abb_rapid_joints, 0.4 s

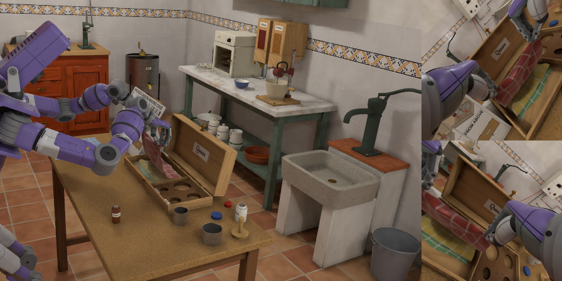R joints 92 24 -48 91 34 -86 38, 652 -90 193, 13 0 -99, 99 10 12, 0, tips 14 34 124, 21 45 124, 5 45 124, -13 47 122. L joints 91 28 -43 90 47 -80 14, 644 103 193, 12 0 -99, -89 44 -11, 0, tips 17 -44 124, 22 -56 127, 3 -44 124, -13 -47 122. Torso joints 411. Base. Camera -63 -1680 877, 48 80 -35, 87 -49 8
T_ROB_R: MoveAbsJ [92.3,23.9,-47.5,90.6,33.6,-85.7,38.2], vmax, fine, tool0;
T_ROB_R: g_MoveTo 0.0;
T_ROB_R: Set_thumb [14.3,33.9,123.5];
T_ROB_R: Set_index [20.8,45.1,123.9];
T_ROB_R: Set_middle [4.6,45.3,124.4];
T_ROB_R: Set_ring [-12.8,46.9,121.8];
T_ROB_L: MoveAbsJ [90.5,27.8,-42.8,89.8,47.2,-79.6,13.9], vmax, fine, tool0;
T_ROB_L: g_MoveTo 0.0;
T_ROB_L: Set_thumb [16.7,-43.8,123.8];
T_ROB_L: Set_index [21.8,-55.6,126.5];
T_ROB_L: Set_middle [3.0,-44.5,124.2];
T_ROB_L: Set_ring [-12.9,-47.2,122.0];
Set_torso [411.4];
Set_base [0.0,0.0,0.0];

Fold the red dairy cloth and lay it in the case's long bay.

T_ROB_R: MoveAbsJ [87.3,26.2,-47.9,96.8,33.5,-88.0,41.0], vmax, fine, tool0;
T_ROB_R: Set_thumb [18.4,63.9,110.3];
T_ROB_R: Set_index [18.5,28.9,115.7];
T_ROB_R: Set_middle [5.0,37.2,119.5];
T_ROB_L: MoveAbsJ [85.7,31.1,-44.3,96.6,47.4,-79.8,18.2], vmax, fine, tool0;
T_ROB_L: g_MoveTo 0.5;
T_ROB_L: Set_thumb [19.4,-73.7,107.3];
T_ROB_L: Set_index [19.3,-33.7,116.5];
T_ROB_L: Set_middle [5.5,-37.2,119.3];
T_ROB_L: Set_ring [-12.8,-48.0,122.0];
Set_base [-0.1,0.1,0.0];
